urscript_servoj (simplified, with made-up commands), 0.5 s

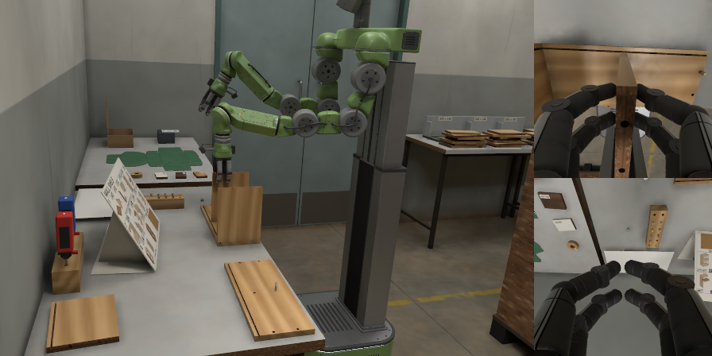R joints 10 -7 87 54 47 -130 -53, 599 -288 407, 49 -9 -87, 2 100 -9, 3, tips 18 -10 147, 18 10 147, -18 9 147, -18 -9 147. L joints -17 14 59 26 44 -123 152, 578 46 189, -1 -1 -100, 4 -100 1, 14, tips 18 17 144, 18 -14 144, -18 -14 144, -18 16 144. Torso joints 780. Base. Camera 897 1754 704, -27 -92 -28, -96 27 6
right: servoj([0.1708, -0.1218, 1.5111, 0.9363, 0.8125, -2.2634, -0.9335])
right: rq_move(248)
right: set_thumb([0.018, -0.010, 0.147])
right: set_index([0.018, 0.010, 0.147])
right: set_middle([-0.018, 0.009, 0.147])
right: set_ring([-0.018, -0.009, 0.147])
left: servoj([-0.2889, 0.2430, 1.0379, 0.4472, 0.7597, -2.1512, 2.6474])
left: rq_move(226)
left: set_thumb([0.018, 0.017, 0.144])
left: set_index([0.018, -0.014, 0.144])
left: set_middle([-0.018, -0.014, 0.144])
left: set_ring([-0.018, 0.016, 0.144])
set_torso([0.780])
set_base([0.000, 0.000, 0.0000])

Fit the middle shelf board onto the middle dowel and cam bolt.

right: servoj([0.1705, -0.1261, 1.4923, 0.9564, 0.8092, -2.2587, -0.9364])
right: set_thumb([0.018, -0.009, 0.147])
right: set_ring([-0.018, -0.009, 0.146])
left: servoj([-0.2787, 0.2316, 1.1108, 0.4765, 0.8537, -2.3004, 2.7323])
left: rq_move(173)
left: set_thumb([0.018, 0.029, 0.146])
left: set_index([0.018, -0.028, 0.146])
left: set_middle([-0.018, -0.027, 0.146])
left: set_ring([-0.018, 0.028, 0.146])
set_torso([0.784])
set_base([0.000, 0.000, -0.0002])
